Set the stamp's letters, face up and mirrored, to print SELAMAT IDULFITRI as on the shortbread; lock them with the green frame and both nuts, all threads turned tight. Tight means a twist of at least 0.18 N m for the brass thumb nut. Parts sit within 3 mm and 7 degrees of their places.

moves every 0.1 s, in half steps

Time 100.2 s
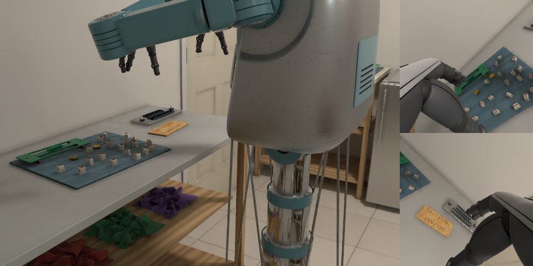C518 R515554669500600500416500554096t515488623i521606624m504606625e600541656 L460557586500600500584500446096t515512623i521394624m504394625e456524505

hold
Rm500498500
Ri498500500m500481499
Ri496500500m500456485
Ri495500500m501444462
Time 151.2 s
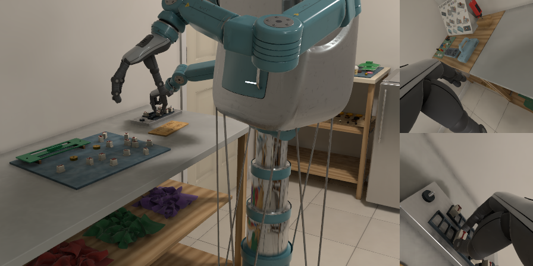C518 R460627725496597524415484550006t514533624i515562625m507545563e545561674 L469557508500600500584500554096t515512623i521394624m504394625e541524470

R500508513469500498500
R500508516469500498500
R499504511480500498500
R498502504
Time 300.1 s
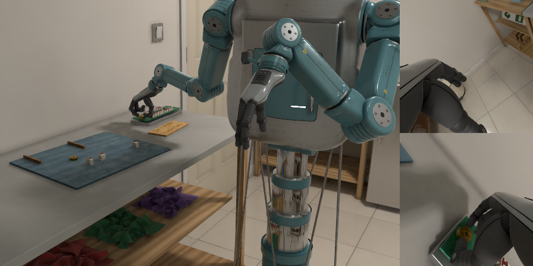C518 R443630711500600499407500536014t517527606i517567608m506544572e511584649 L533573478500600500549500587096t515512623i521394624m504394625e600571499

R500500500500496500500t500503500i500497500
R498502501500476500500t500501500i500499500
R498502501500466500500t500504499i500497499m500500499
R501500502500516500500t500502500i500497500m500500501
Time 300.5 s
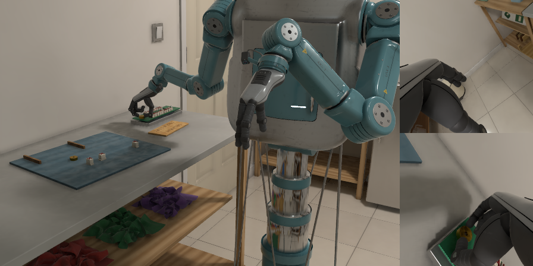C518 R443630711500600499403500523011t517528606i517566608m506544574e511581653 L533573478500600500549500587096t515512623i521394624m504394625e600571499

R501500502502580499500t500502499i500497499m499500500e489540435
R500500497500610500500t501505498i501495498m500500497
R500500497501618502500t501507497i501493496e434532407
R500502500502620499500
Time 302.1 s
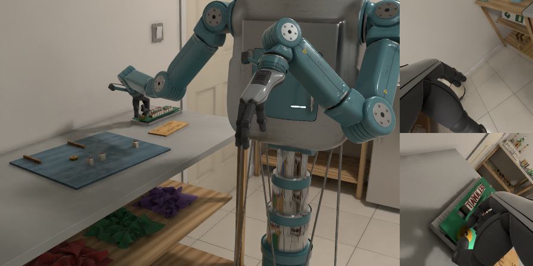C518 R443630711499600500538500592011t517529606i518565608m506544565e480580630 L532573478500600500549500587096t515512623i521394624m504394625e600571499

R503502500500390500500e586552493
R501498502500382500500
R500498503500382500500
R500500503501382502500m500500501
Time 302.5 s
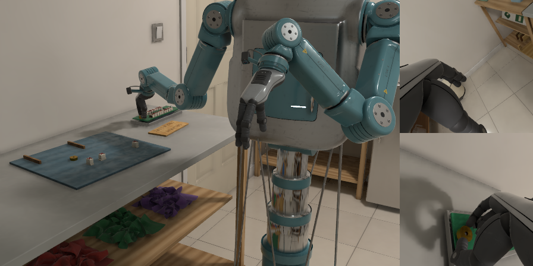C518 R443630711501600499467501594013t517528606i518567608m506544566e498589633 L533573478500600500549500587096t515512623i521394624m504394625e600571499

R500500500501382502500m500500504
R501498502500390503500
R500498503500430503500m500500503
R500498503498474501500m500500502
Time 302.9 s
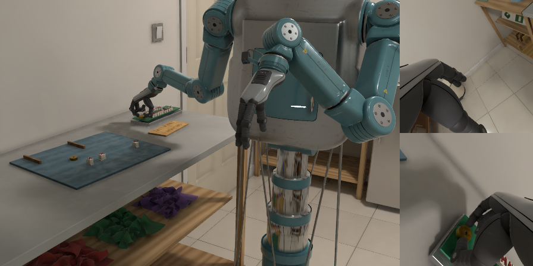C518 R443630711500600501408500539013t517528606i518567608m506544569e511584648 L533573479500600500549500587096t515512623i521394624m504394625e601571499

Rm500500503
Rm500500503
R500500500498496501500t500502501i500497500m500500504
R500500500498474501500t500501500i500498499m500500502
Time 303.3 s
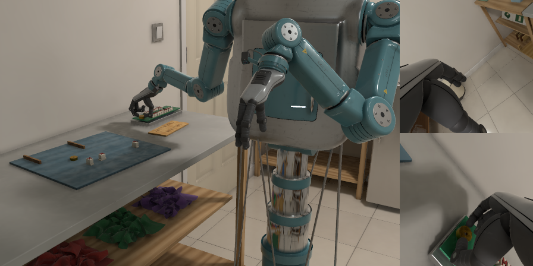C518 R443630711500600500407500536012t517528606i518566608m506543573e511583650 L533573478500600500549500587096t515512623i521394624m504394625e601571499

R499498498501464502500t500504499i500496498m500500499
R500500500500514500500t501507497i501494497m500500497e498510486
R502502499499578498500t500509497i501492497m500500497
R500502497500610500500t501509497i501493498m500500497e463544411
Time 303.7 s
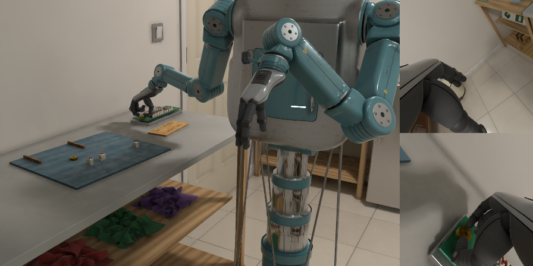C518 R443630711500600500412500547010t517529606i518564607m506543571e511585647 L533573478500600500549500587096t515512623i521394624m504394625e600571498

R500502497500618500500m500500497
R502502499498620501500m500500497
R502502499500620500500m500500497
R500502497499620498500m500500497
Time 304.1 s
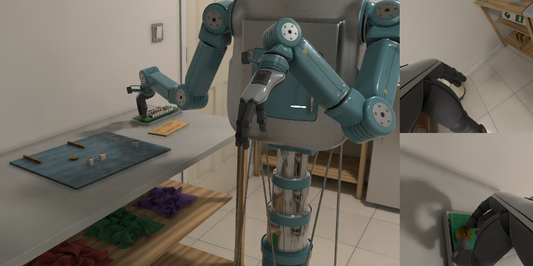C518 R444630711499600499479501598010t517529607i518564607m506544568e494588630 L533573478500600500549500587096t515512623i521394624m504394625e601571499

R500502497500612497500
R499500498502570499500m500500497
R500500500502526499500
hold
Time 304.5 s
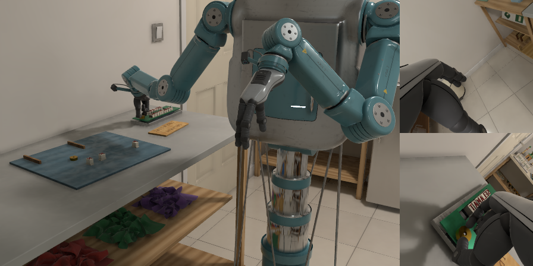C518 R444630710499600500531501595009t517529607i518564607m506544564e481582629 L532573478500600500549500587096t515512623i521394624m504394625e601571499

Rm500501499
R500502500500506500500t501507497i501494498
R500502500500526500500t500502499i500498499
R500502500500536500500t500499500i500501500m500499501
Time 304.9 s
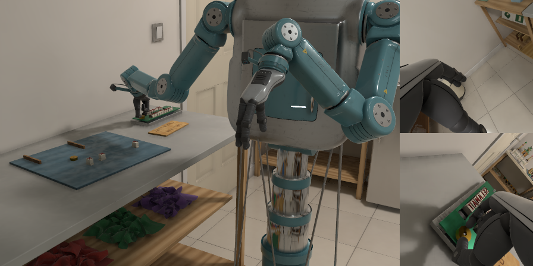C518 R444630710500600500535500594010t517529607i518564607m506544563e480580630 L533573478500600500549500587096t515512623i521394624m504394625e601571499

R500502500500486500500t500498500i500502500
R500502500500422500500t500498500
R503502500500388500500
R501500502501382502500e598542519
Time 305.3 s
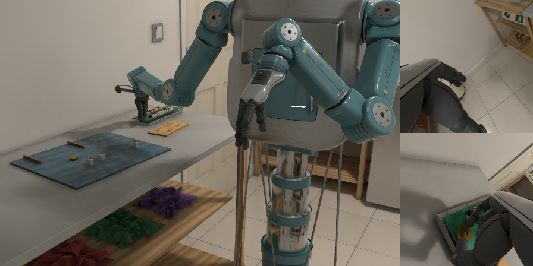C518 R444631710500600499499501600013t517527607i518566608m507543564e488586628 L533573478500600500549500587096t515512623i521394624m504394625e600571499

R498500501501382502500
R497498503501382502500
R498498501500382503500
R501498502498390501500e554466588
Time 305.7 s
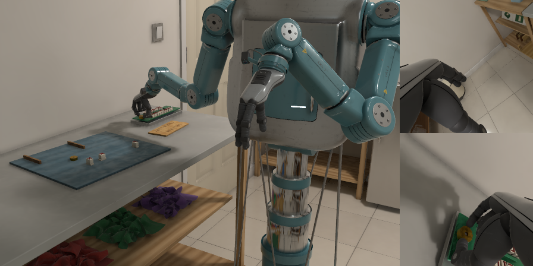C518 R443631711500600500422500563013t516527607i518566608m507543564e508588642 L533573478500600500549500587096t515512623i521394624m504394625e600571499

R500498503498432501500m500500501
R498498501500476503500m500500503
Rm500500505
Rt501500500i500501500m500500506
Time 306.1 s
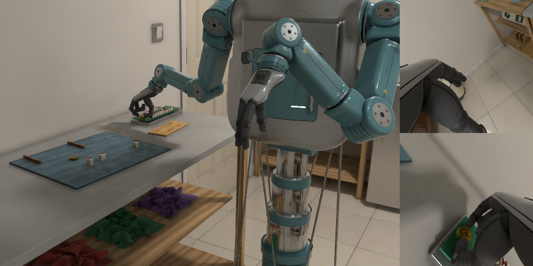C518 R443630711499600500407499537013t516527607i518566608m506543567e511584648 L532573478500600500549500587096t515512623i521394624m504394625e600571499

R500500500497496500500t501503499i500497500m500500507
R498502501499474498500t501502499i500499500
R498500501499464498500t500504499i500496499m500500501
R501500502499516498500t500505498m500500497
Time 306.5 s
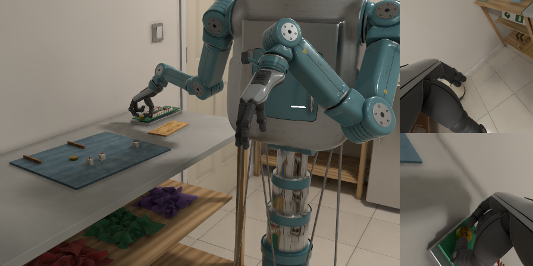C518 R443630711500600500403500526011t518528606i518565608m507543573e511581653 L532573478500600500549500587096t515512623i521394624m504394625e600571498

R500502500500578500500i501495498e489538438
R500502497500610500500t501506498m500500497
R500502497500618500500t502507498i501495498m500500497
R500502497502620499500i501494498m500500497
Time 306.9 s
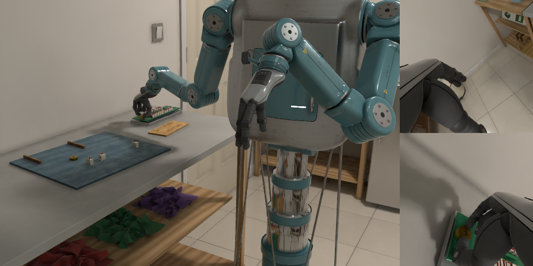C518 R444630711500600499439501580009t516529606i518564607m507543569e505588638 L533573478500600500549500587096t515512623i521394624m504394625e600571498

R499502498502620499500t502508497m500500497
R499502498502620499500i501493498m500500497
R499502498502612499500t502509496i501493497m500500497
R499500498502570499500m500501498
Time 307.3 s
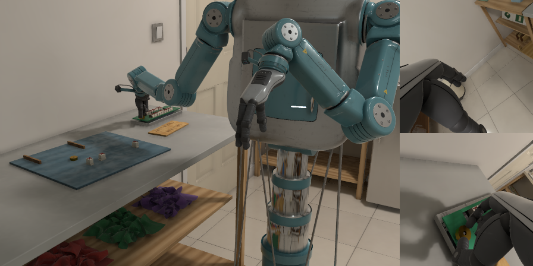C518 R444630710500600499521501598009t516529606i518564607m507543565e484584629 L533573478500600500549500587096t515512623i521394624m504394625e600571498

R498500501502526499500
R498500501m500501498
hold
R498500501500506500500t502507497i501494498
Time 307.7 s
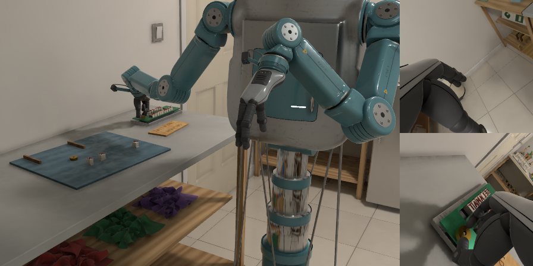C518 R444630710500600499531500595010t516529606i518564607m507544563e482582629 L533573478500600500549500587096t515512623i521394624m504394625e600571498

R498502501500526500500t500502499i500498499m500500501
R498502501500536500500t500499500i500501500
R498502501500486500500t500498500
R500502503498422501500i500502500
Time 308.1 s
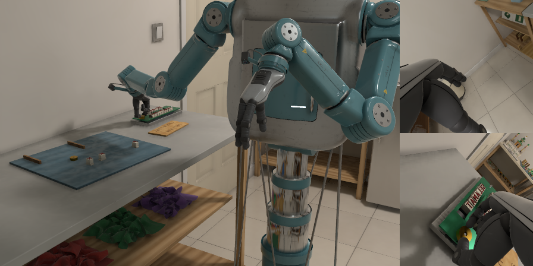C518 R443630711500600499538501592011t516529606i518565607m507544564e480581630 L532573478500600500549500587096t515512623i521394624m504394625e600571499

R503502500500390500500
R501500502501384502500
R500500503501382502500
R500498503500382503500m500499501
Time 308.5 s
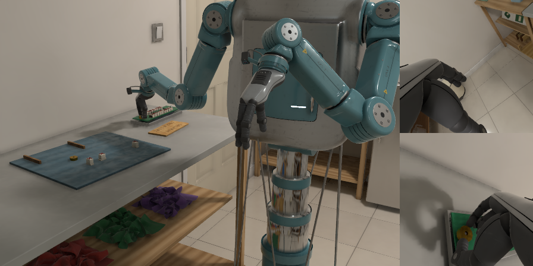C518 R444631711501600500457501590013t516527606i518566607m507544564e498589632 L532573478500600500549500587096t515512623i521394624m504394625e600571498

R498498501498382501500m500499505
R498498501498390501500
R501498502498432504500
R500498500498476504500t501500500m500500504
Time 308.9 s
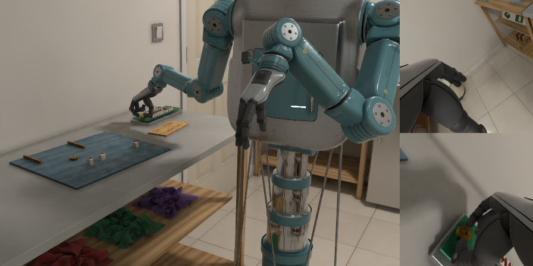C518 R443630711500600500408500539013t516527606i518566607m507543569e511584649 L533573479500600500549500587096t515512623i521394624m504394625e600571499

R499500498498496501500m500500504
Rm500500504
R500500500500496500500t501503500i500498501m500500503
R500500500500476500500t501501499i500499500
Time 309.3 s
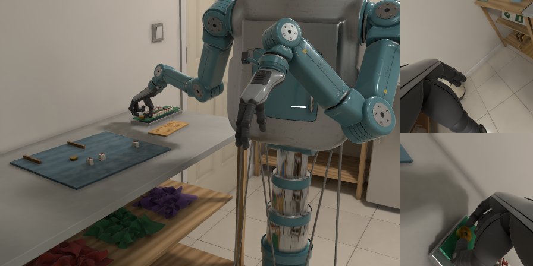C518 R443630711500600500407500536012t517528607i518566607m507543573e511584649 L533573478500600500549500587096t515512623i521394624m504394625e600571499

R500500500500464500500t500504499i500497499m500500499
R501500502499514498500t500499500i500499500m500501500
R501502502499578498500t500503499i501497499e485538436
R500502497500612500500t500506498i501494498m500500497
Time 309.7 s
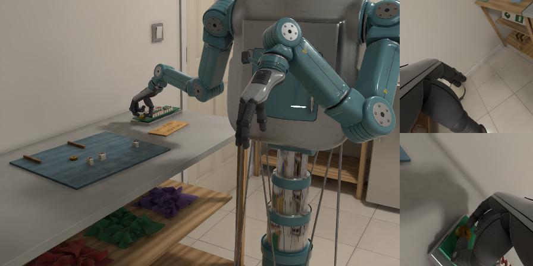C518 R444630711501600499412501547010t517529606i518565607m507544573e510585647 L533573479500600500549500587096t515512623i521394624m504394625e600571499

R500500497502618499500t501505498i501495498
R500500500502618499500t501505498i501494497
R500500500502620499500t501506498i501493497m500500497
R499500498502620499500t501507498i501493497m500500497
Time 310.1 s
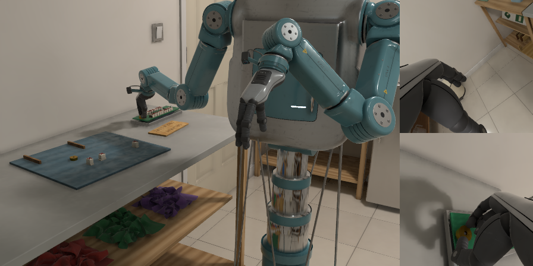C518 R444630711500600499479501598010t518529606i518564607m507543570e494588631 L533573478500600500549500587096t515512623i521394624m504394625e600571498

R499500498502610499500t500508498i501492497m500500497
R500500500502570499500t501508497m500500497
Rt501509497i501491496m500500497
R500500500502506499500
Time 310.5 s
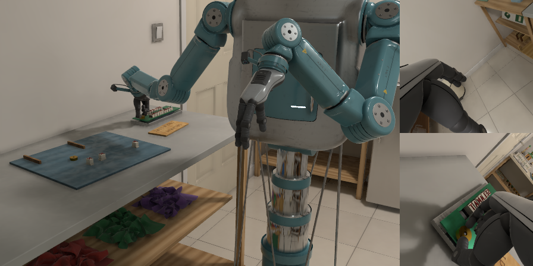C518 R444630710500600499531501595009t517529606i518564608m507544566e482582629 L532573478500600500549500587096t515512623i521394624m504394625e600571498

Rm500501498
Rt500506498i501493497m500501498
R501500502500504500500t501503499i501496498
R501500502500524500500t500501500i500499500m500499500
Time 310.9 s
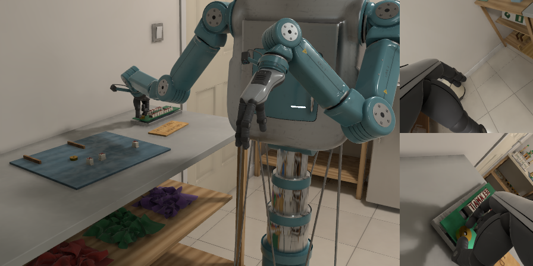C518 R444630710500600500533500594010t517529606i518564608m507544563e481582629 L533573478500600500549500587096t515512623i521394624m504394625e600571499

R500502500500536500500t500499500i500501500m500499501
R498502501500486500500i500502500
R500502503499420498500t500498500i500502500m500500501
R503502500500388500500
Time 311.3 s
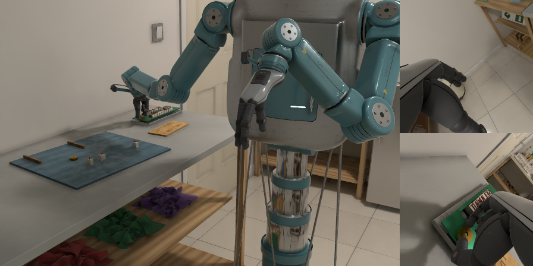C518 R443631711500600499521501598012t517528606i518566608m507544564e484583629 L532573478500600500549500587096t515512623i521394624m504394625e600571498

R501500502501382502500
R500498503501382502500
R498498501500380500500i500501500m500500501
R498498501498380501500m500500505
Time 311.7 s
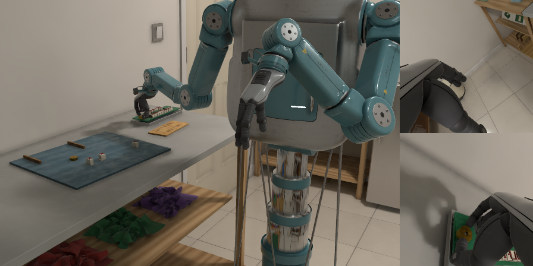C518 R444631711501600500448501585013t517527606i517567608m507544565e503589636 L532573478500600500549500587096t515512623i521394624m504394625e600571498

R498498501498390504500m500500506
R500498503498430504500m500500505
R498498501500474503500m500500504
Ri500499499
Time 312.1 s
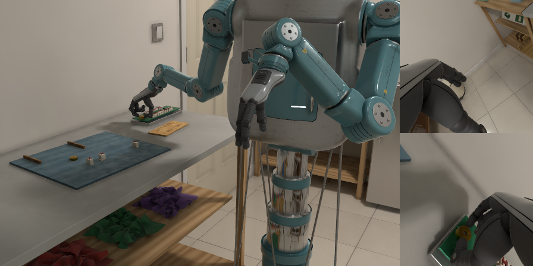C518 R443630711500600500407500537013t517527606i517567608m507543571e511584649 L533573479500600500549500587096t515512623i521394624m504394625e600571499

Rm500500503
R502500499500496500500t500503500i500497500
R502500499500474500500t500501500i500499500
R502500499500462500500t500504499i500497499m500500499
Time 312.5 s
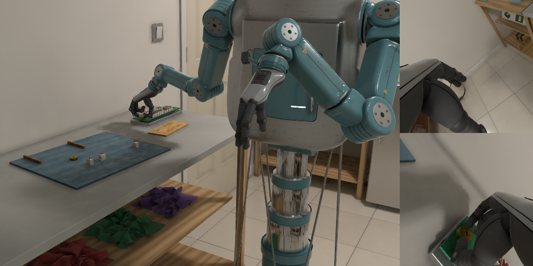C518 R443630711500600500404500530011t517528607i517566608m507543574e511583651 L533573478500600500549500587096t515512623i521394624m504394625e600571498

R500500500500514500500t500503500i500499500m499500500e497508487
R500500500500580500500t500501499i500497499
R500500497500612500500t501504498i501494498m500500497e463544411
R500500497500618500500t501505497
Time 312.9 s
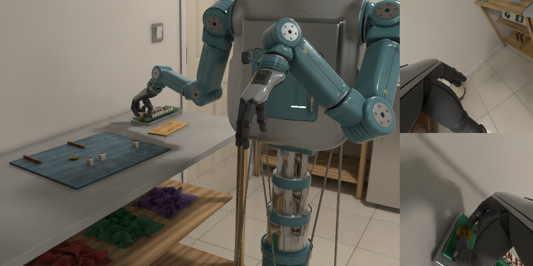C518 R444630711500600499424501565010t517530606i517565608m506543573e508587642 L533573478500600500549500587096t515512623i521394624m504394625e600571498

R502500499500620500500t501506498i501492497
R502500499502620499500t501507498i501491497m500500497
R502500499502620499500i502491496m500500497
R502500499502610499500t501508497i502491496m500500497
